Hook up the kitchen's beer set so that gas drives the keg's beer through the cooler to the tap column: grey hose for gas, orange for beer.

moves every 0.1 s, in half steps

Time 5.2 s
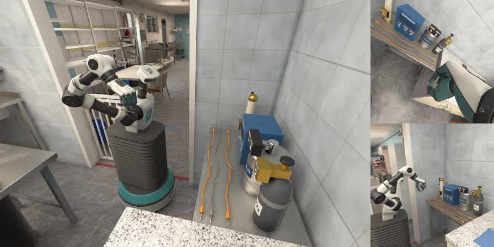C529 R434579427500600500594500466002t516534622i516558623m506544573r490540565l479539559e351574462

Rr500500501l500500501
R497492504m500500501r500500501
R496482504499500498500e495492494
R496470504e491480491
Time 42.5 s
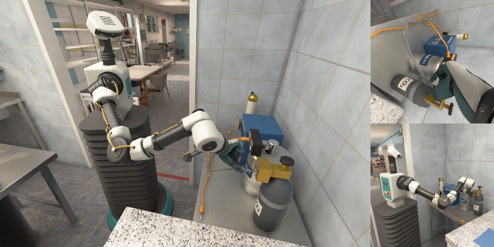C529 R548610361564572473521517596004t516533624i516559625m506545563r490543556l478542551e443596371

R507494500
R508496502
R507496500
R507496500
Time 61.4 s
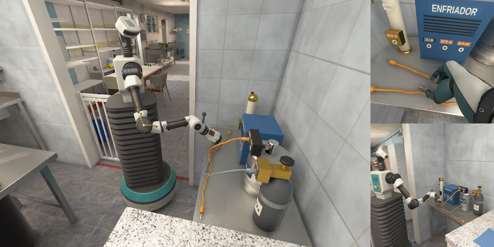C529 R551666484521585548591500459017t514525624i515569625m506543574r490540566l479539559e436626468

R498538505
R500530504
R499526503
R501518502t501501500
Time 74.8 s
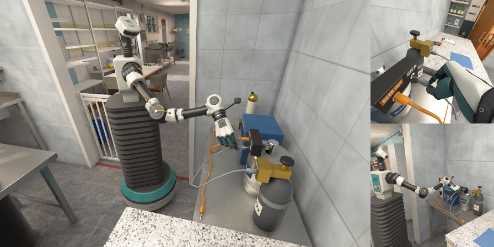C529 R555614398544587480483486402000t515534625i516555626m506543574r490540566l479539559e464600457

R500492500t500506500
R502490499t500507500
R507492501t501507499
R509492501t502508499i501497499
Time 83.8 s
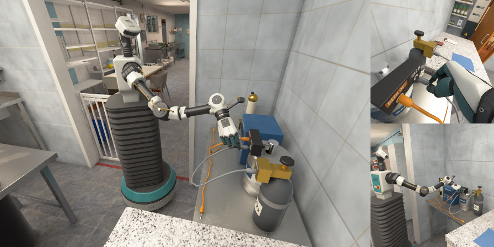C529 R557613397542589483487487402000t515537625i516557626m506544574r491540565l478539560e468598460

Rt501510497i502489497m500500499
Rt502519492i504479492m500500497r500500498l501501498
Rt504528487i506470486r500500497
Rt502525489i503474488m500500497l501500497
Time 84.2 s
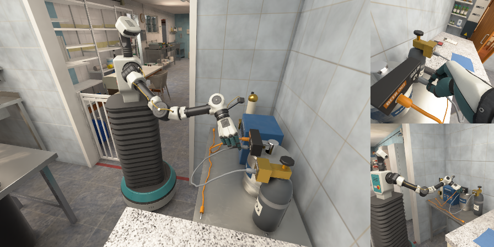C529 R557613397541589483487487402000t516539625i519555626m506544572r491540564l479539558e468598460

R503494503t502529487i503471485m500500497r500500497l500500497
R510494502t504532484i506468482m500500497r500500497
R513492501t505536481i507465479m500500497l500500498
R518492501t506539478i509462476m500500497r499500497l501501498
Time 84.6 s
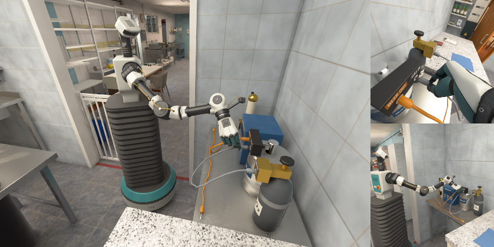C529 R558613396541590483486487402000t515539624i516555626m506544568r491540560l479539555e470597461

R523494503t506540476i509460474m500500497l501501498
R529494503m500500497r500501497l500501498
R533494501m500500497r500501498l500500498
R538494502t507539477l500501498
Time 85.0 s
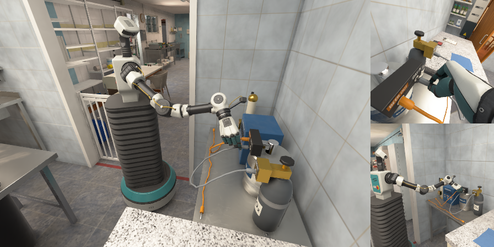C529 R558613396540590483486487402000t513541624i516555626m506544564r490541557l479541552e474595464

R541494500m500501498r499501499
R544494501t508536479r500502499l500501499
R529492503
Rr500502499
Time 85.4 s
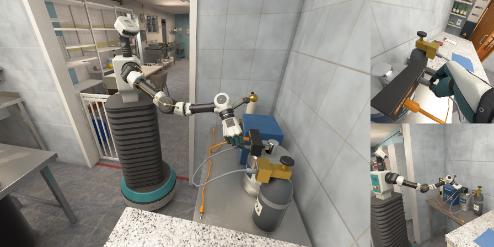C529 R561613396539590482485487402000t512544622i516555626m506545563r490542556l478542551e478592466

R519494503
R505494502
R497496503
R492496506
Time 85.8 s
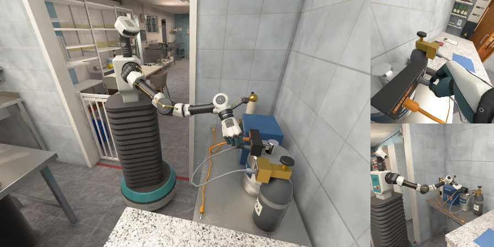C529 R561613396541590482486487402000t512544622i516555626m506545563r490543556l478542551e475594464

R490496506
hold
hold
hold
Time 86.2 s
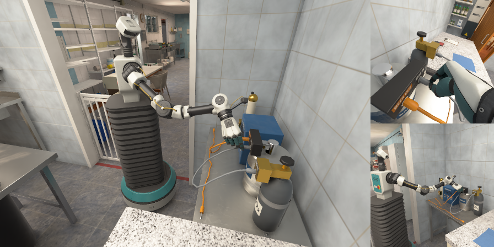C529 R561613396541589483487487402000t512544622i516555626m506545563r490543556l478542551e472596462

hold
hold
hold
Ri509461475
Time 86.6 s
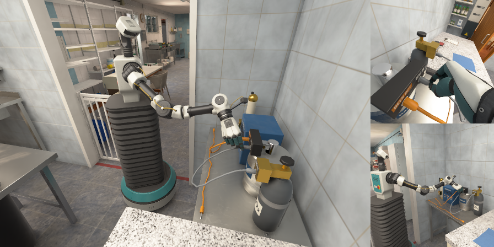C529 R561613396542589483487487402000t512544622i516555626m506545563r490543556l478542551e472596462

R491492504t506525487i506470483m500500502r500499502l500499501
R489490505t504503498i502491495m500497504r500499504l501499503
R489490505t503485502i499510500m500499509r500496507l501498507
R486486504t502482502i499513500m500499505r500498508
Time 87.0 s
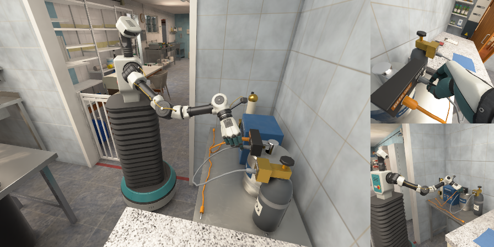C529 R560613397541589483487487402000t516535624i516559625m507543569r490540561l479540556e471596462

R483476501t499484501i498513500m500500503r500499505
R478468505499500498500t500492500i499507500m500500502r500501503l500500502
R475460513t500499500i500501500r500500502l500500502
R481458543494492500500i500499500m500500502
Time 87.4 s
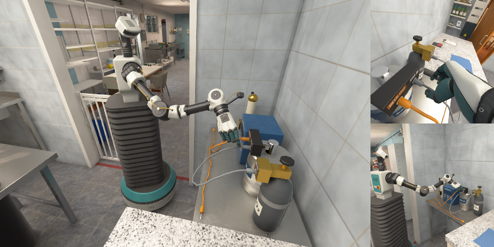C529 R556607397542589482486487402016t515525624i515569625m507543572r490540566l479539559e468596458

R486460575486482504500m500500502
R492474601483476505500m500500502
R492486612482474503500
R490496617481474501500
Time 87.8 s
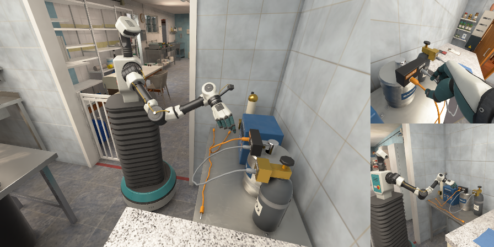C529 R554602415543588478502475403015t515526624i515568625m507543574r490540566l479539560e461603457

R485498615483474501500
R478504613485472500500
R474510610489470500500
R474522608494468502500
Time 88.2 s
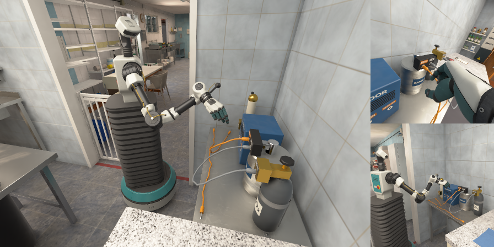C529 R551603438547585478520465409015t515526624i515568625m507543574r490540566l479539560e454612461

R478532604499466507500
R485546599504464509500
R493554594507462512500
R502562588510460513500
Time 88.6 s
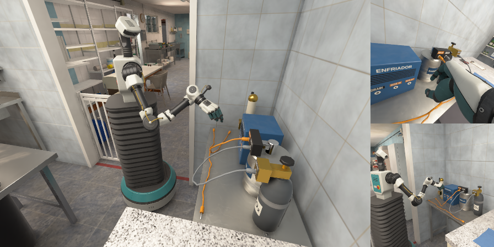C529 R547613459546588491544468416015t515526624i515568625m507543574r490540566l479539560e448621468

R509566583512460514500
R512570582515460515500
R516572580517460515500
R519570581518462512500
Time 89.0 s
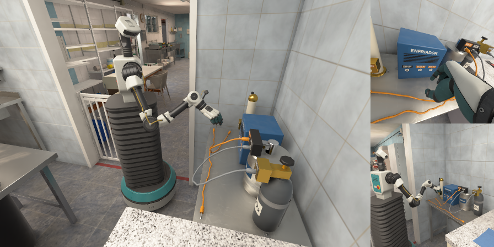C529 R550630479535593514572484432015t515526624i515568625m507543574r490540566l479539560e445627475

R517566584521462509500
R515562587522462506500
R512560590523462503500
R510556591522464502500
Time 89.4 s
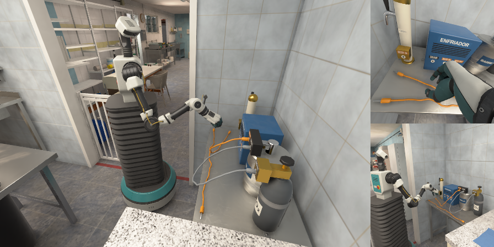C529 R553642496525591534586495450015t515526624i515568625m507543574r490540566l479539560e445631483

R506552593523466499500
R505548595526468496500
R503548596528470495500
R501548586526476494500
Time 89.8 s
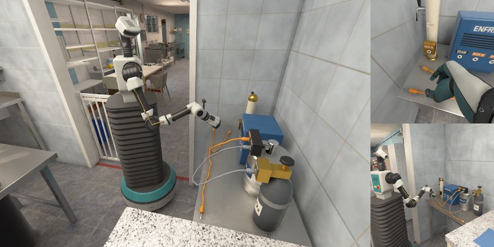C529 R554654519515581557596501474015t515526624i515568625m507543574r490540566l479539560e444634491

R500546567519482494500
R498546538511490495500
R497544514
R496536502
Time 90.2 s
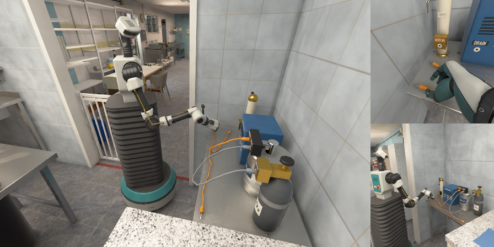C529 R554663526513576563598500480015t515526624i515568625m507543574r490540566l479539560e443635496

R497524499
R498510501
hold
hold
hold
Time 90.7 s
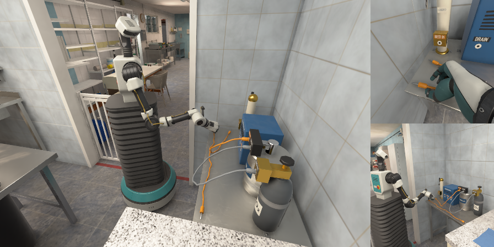C529 R554666526513576563598500480015t515526624i515568625m507543574r490540566l479539560e442635497

hold
hold
R500498500
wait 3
R507510517500498500500
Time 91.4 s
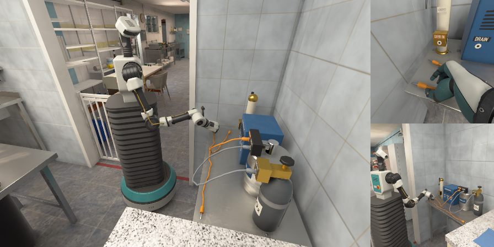C529 R554667525513577563598500480015t515526624i515568625m507543574r490540566l479539560e443635497

R513524531498494501500
R513530536
R508526529500498500500
R504518520
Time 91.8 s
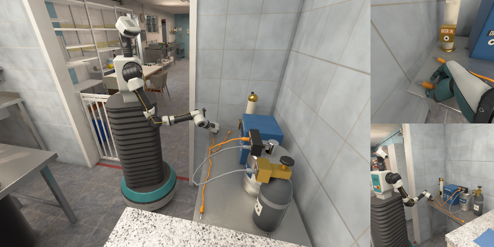C529 R556673532511577563598500483015t515526624i515568625m507543574r490540566l479539560e446635503

R502510514
R499506509
hold
hold
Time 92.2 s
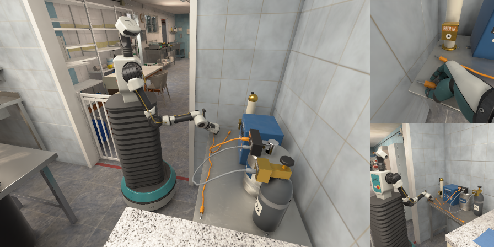C529 R557675533511577563598500482015t515526624i515568625m507543574r490540566l479539560e446635505

R499496503
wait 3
Rt500505500i500495500
hold
Rt500505500i500495500
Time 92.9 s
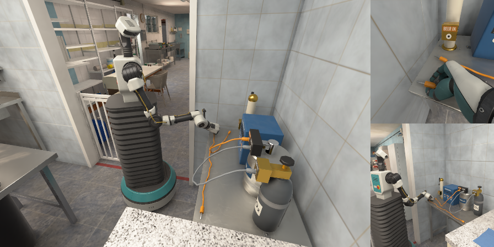C529 R557675533511577563598500482009t515530624i515564625m507543574r490540566l479539560e447635505

Rt499504500i500495500
Rt499504500i500495500
Rt500501500i500498500
R498498501t501512496i502488496m500500499r500500498l500500499
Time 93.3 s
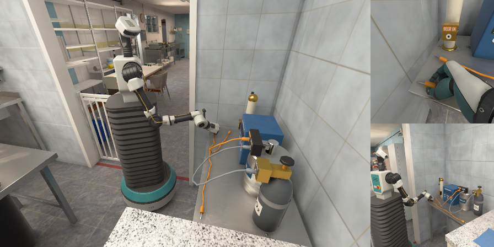C529 R557675533511577563598500482006t515532625i515562626m507543574r490540566l479539560e447635505

Rt503525490i505476490m500500497r500500497l500500497
Rt504533485i506469484l501500497
Rm500500497r500500497
R498490501t508530486i495470483m500500497r500500497l501501498
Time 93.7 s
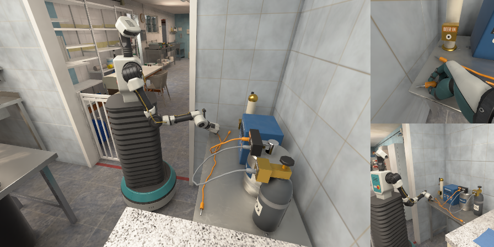C529 R557674533511577563598500482001t510536623i518560625m507543570r490540563l479539557e447635505

R498482501t512530486m500500497l500500498
R501464502i504469484m500500497r500500497l500500498
R504446505t512532485m500500497l500500498
R511430506499498498500m500500497r500500497l500501498
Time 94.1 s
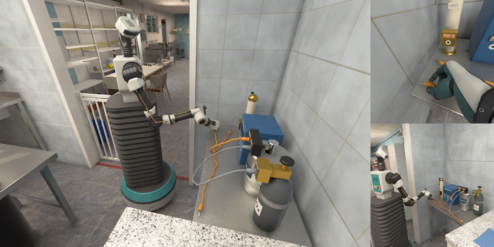C529 R558667534511577563598500482003t516534624i517559625m507543566r491540559l479540554e447635504

R520414507501498497500
R527402508501500497500t505533484i506470485m500501497r499501498l500501498
R530394509501502497500
R529388507500502496500
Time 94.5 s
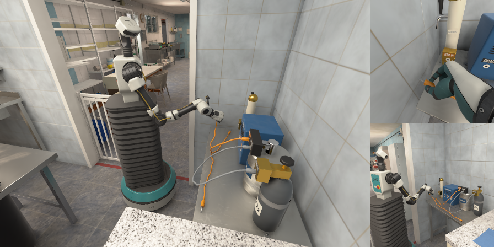C529 R564647535513576564598498482003t520534624i516559625m507544563r490541557l478541552e454632505

R528386506500502496500t501532485i506470485m500501499r500501499l500501499
R526382504500502496500
R521384504501504497500
R519382503503504497500t500532485r500502499
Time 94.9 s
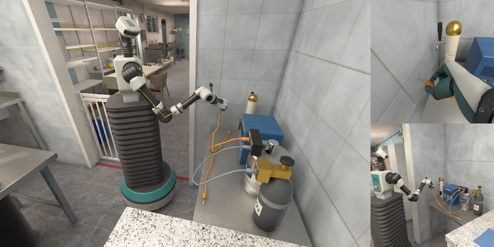C529 R569623536516575564598496480003t520534624i516560625m507545563r490541556l478542551e464626507

R514384503502504495500
R510380498503506497500
R505380496504512498500
R501384493509520505500
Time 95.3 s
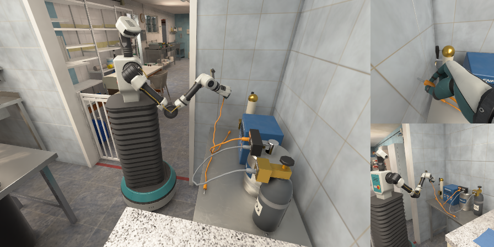C529 R572599535522573565596495473003t520534624i516560625m507545563r490543556l478542551e474618509

R497394493517528510500t499532485i506469484
R497420488524536516500
R499458487527542519500
R502494488529544523500
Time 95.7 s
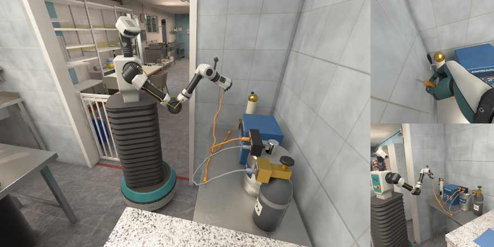C529 R572586532532564570585513449003t517534624i516560625m507545563r490543556l478542551e480611512

R502522490530544524500
R503544492530546524500
R503562492527546523500
R501574493527546523500
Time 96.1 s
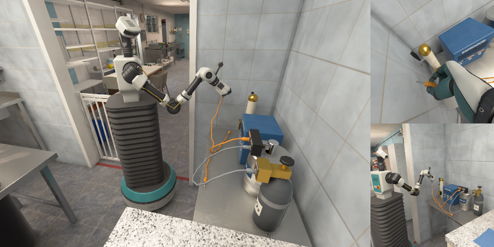C529 R574594530543557570564535432003t514535624i516560625m507545563r490543556l478542551e478614516

R500580489526548522500
R500586489524550520500
R500590489524550520500t507531485
R502598490523550519500
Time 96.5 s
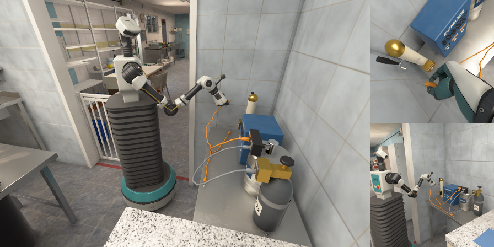C529 R575615527560552561527559424003t514534624i516560625m507545563r490543556l478542551e472619520

R504604490520550518500
R510606492517546515500
R515608494514540512500
R519602494512530508500
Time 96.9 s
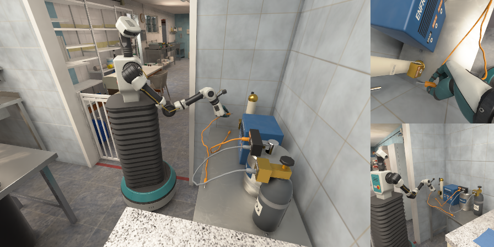C529 R579638525571552547497569427003t514534624i517560625m507545563r490543556l478542551e469622522

R519590494509522507500
R513576495509516505500
R507558497506512504500
R503544497503510503500
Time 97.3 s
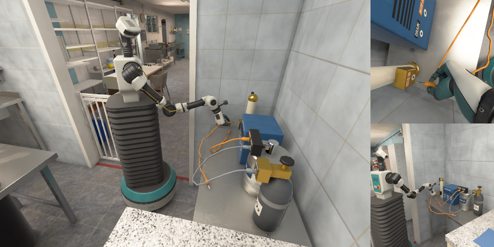C529 R582654523574552542487572432003t514534624i517560625m507545563r490543556l478542551e469621522

R502526499503506501500t508532485
R498514501
R498504501501502502500
hold
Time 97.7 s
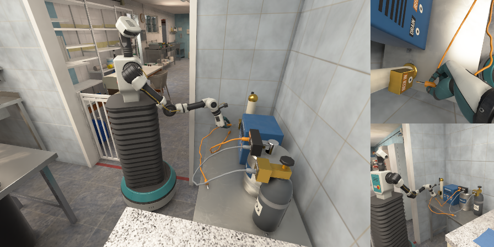C529 R582657523575552540485573433003t515534624i517560625m507545563r490543556l478542551e470621522

R498494501
hold
hold
hold
